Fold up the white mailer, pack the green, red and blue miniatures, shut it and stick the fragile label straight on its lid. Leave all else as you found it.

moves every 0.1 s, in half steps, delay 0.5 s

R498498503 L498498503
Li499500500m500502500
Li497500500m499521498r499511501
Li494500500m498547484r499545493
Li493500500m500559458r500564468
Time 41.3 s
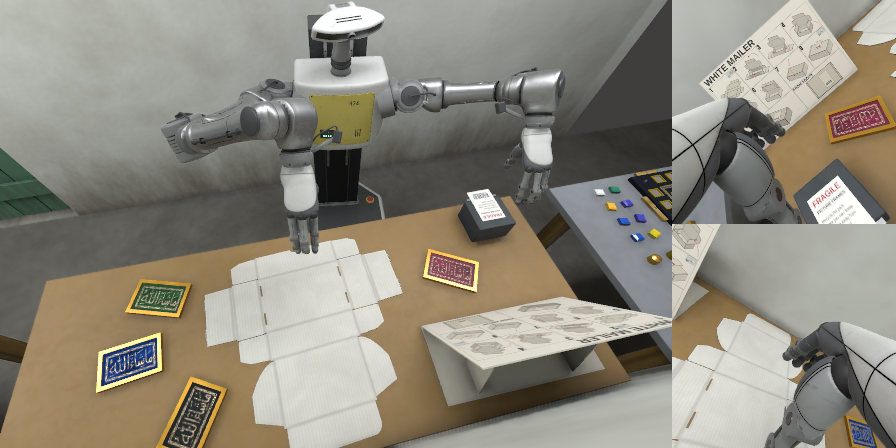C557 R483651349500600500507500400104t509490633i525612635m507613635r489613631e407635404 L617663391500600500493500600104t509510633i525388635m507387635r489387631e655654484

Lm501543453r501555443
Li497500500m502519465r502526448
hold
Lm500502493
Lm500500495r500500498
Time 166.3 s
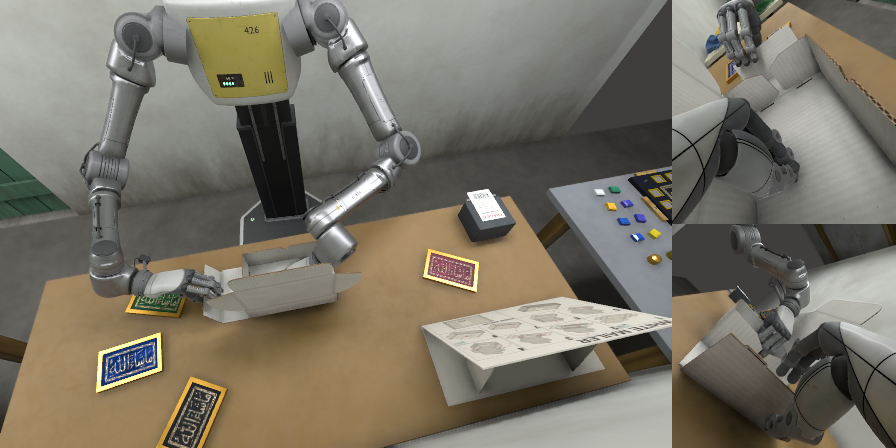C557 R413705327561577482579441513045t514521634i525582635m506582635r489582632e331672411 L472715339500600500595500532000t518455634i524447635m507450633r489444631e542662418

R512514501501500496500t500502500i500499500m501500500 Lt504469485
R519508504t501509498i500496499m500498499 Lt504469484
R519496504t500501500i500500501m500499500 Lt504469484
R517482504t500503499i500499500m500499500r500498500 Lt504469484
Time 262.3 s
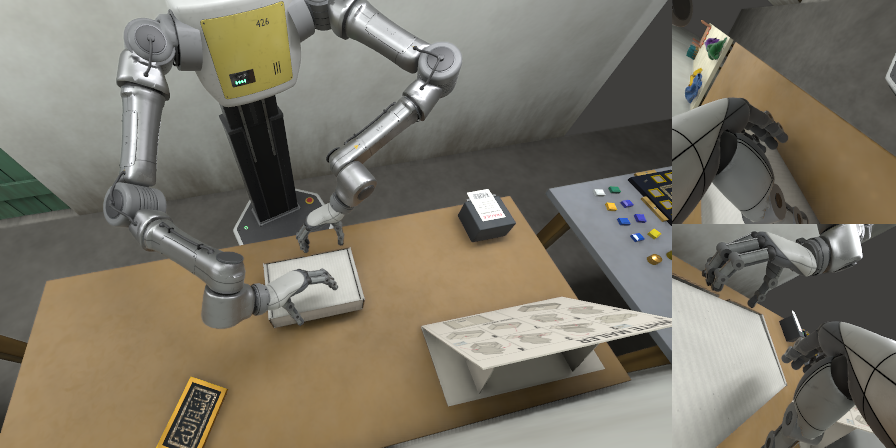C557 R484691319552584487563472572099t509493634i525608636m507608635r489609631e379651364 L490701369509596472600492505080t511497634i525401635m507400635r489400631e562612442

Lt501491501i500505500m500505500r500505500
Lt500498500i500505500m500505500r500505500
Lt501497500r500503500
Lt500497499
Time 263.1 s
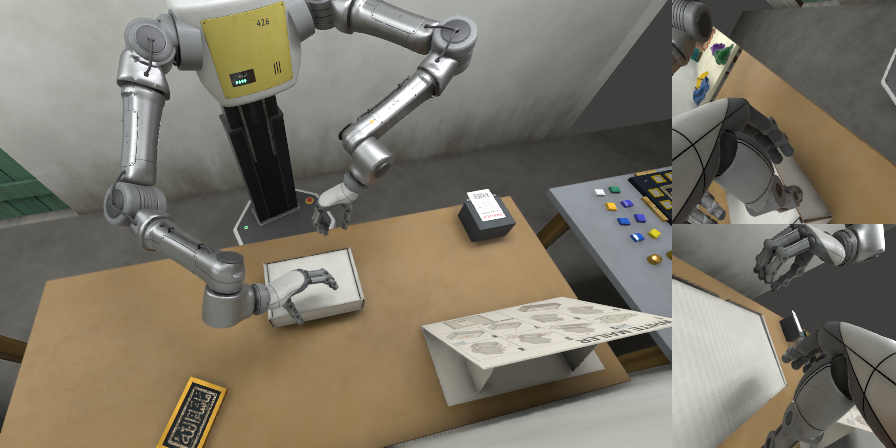C557 R484691320552584487563472572099t509493634i525608636m507608635r489609631e379651364 L497687373509596473600492505034t514474635i525424635m507423636r489423631e568602449

L509494470489476519500e510554524
L515490464488470524500e511562533
L527488462486466527500e512574543
L539486462484462530500e510580551
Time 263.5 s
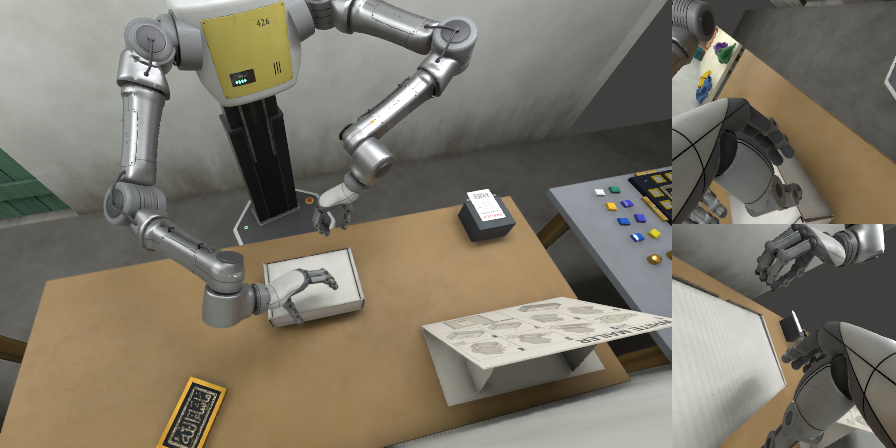C557 R484691320552584487563472572099t509493634i525608636m507608635r489609631e379651364 L497687372508596472600494507031t515473634i525426635m507426636r489425631e569603449

L558486463484456533500e509584560
L580488471483452534500e506586571
L602490481482450536500e503586583
L621492495483450534500
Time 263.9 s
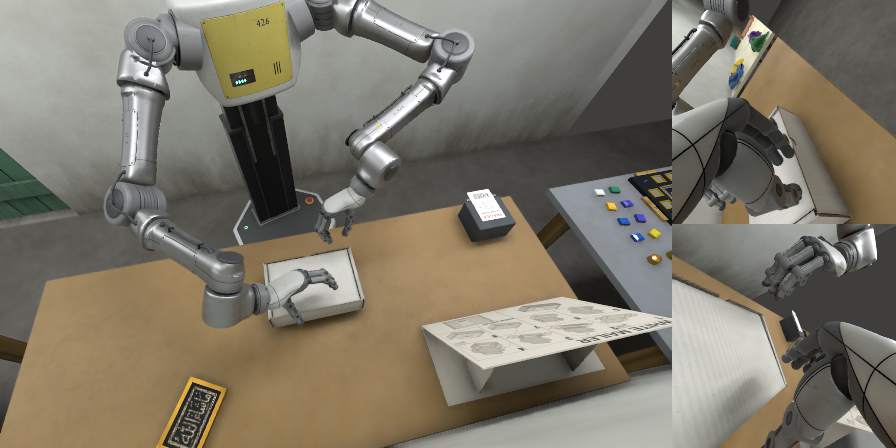C557 R484691320552584487563472572099t509493634i525608636m507608635r489609631e379651364 L498686365500594467597509524030t515473634i525426635m507426636r489425631e571614455

L637498514481450533500
L651504533481448531500e486578606
L657510555483450527500e481568609
L659512576484452523500e476560610
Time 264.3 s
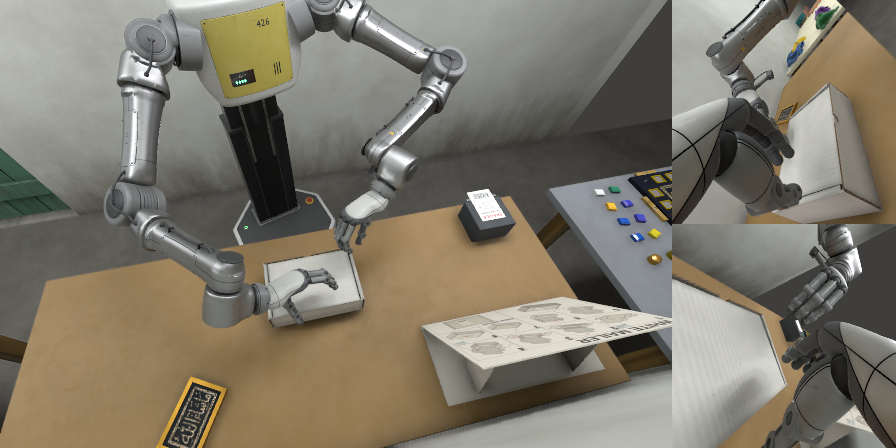C557 R484691320552584487563472572099t509493634i525608636m507608635r489609631e379651364 L511683356490589455579535551030t515473634i525426635m507426636r489425631e574631468

L658516595484456518500
L648518610487460515500
L635516618489464512500
L618512623490468507500
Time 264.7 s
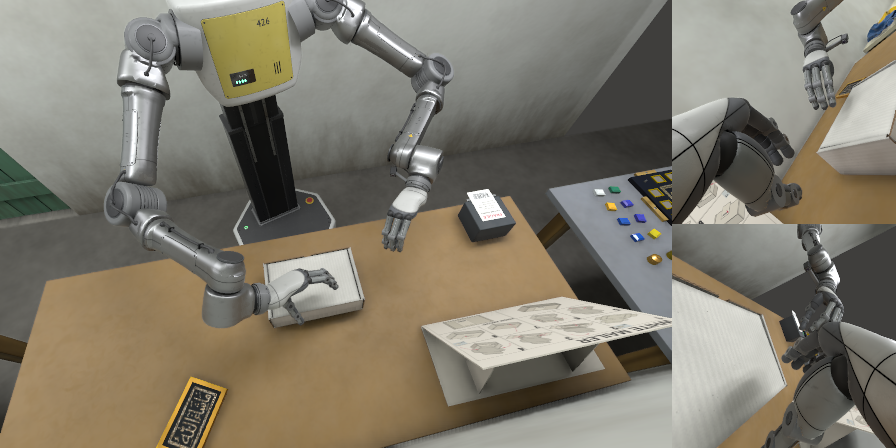C557 R484691320552584487563472572099t509493634i525608636m507608635r489609631e379651364 L540682357488580441544558569030t515473634i525426635m507426636r489425631e573647490

L602510622492472504500e464518585
L586508617496476502500e465514573
L568508607499482502500e471506565
L555504595500486500500
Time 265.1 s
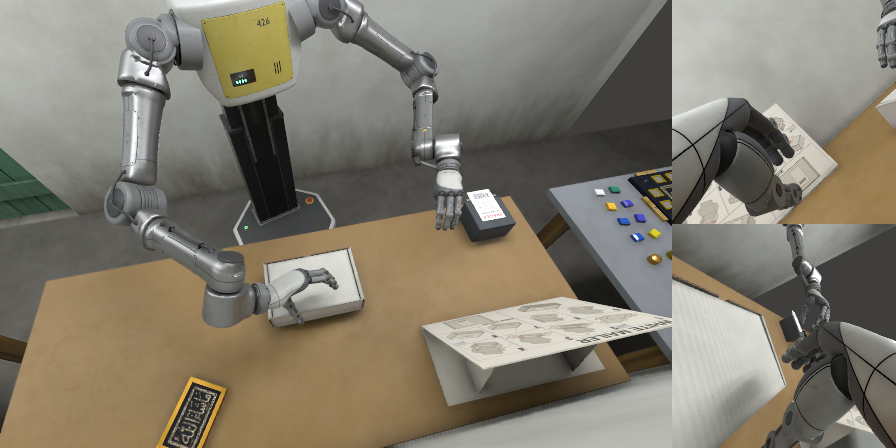C557 R484691320552584487563472572099t509493634i525608636m507608635r489609631e379651364 L574685376497572430510569571030t515473634i525426635m507426636r489425631e568656515

L540502578500488500500
L527498559498492499500
L517498539500494500500e487502518
L508498520
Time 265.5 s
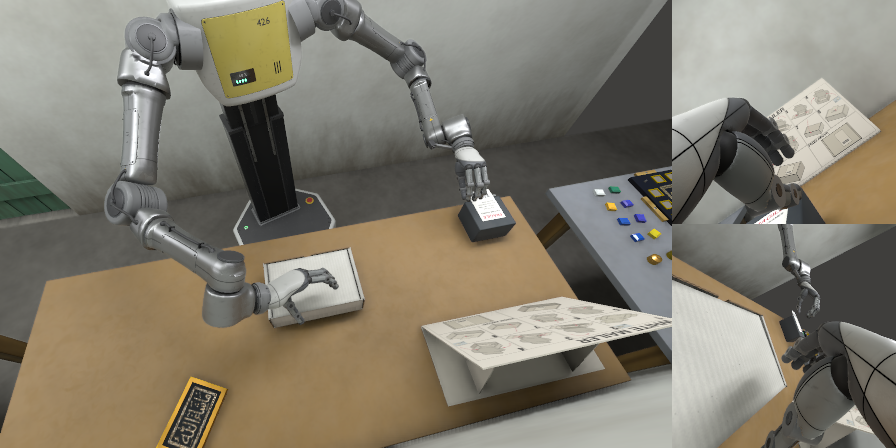C557 R484691320552584487563473572099t509493634i525608636m507608635r489609631e379651364 L598687402508568427493573568030t515473634i525426635m507426636r489425631e562659535

L501500508
hold
hold
hold
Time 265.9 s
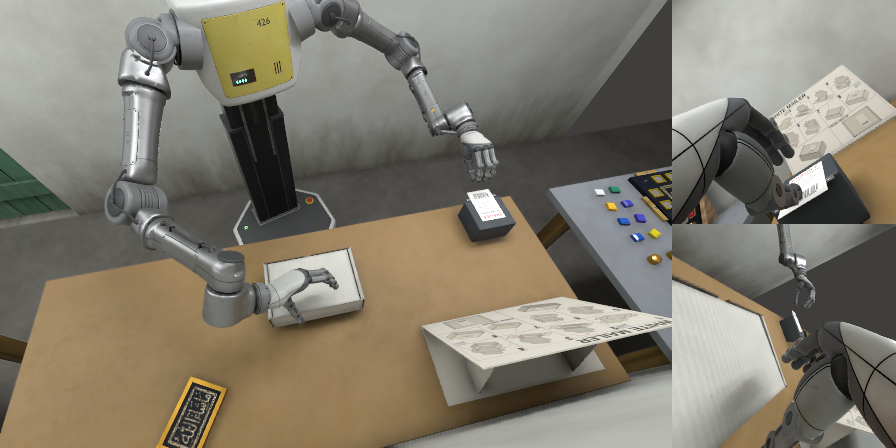C557 R484691320552584487563473572099t509493634i525608636m507608635r489609631e380651364 L609688419514568428487573567030t515473634i525426635m507426636r489425631e558657547

hold
hold
L496496499
L494496498
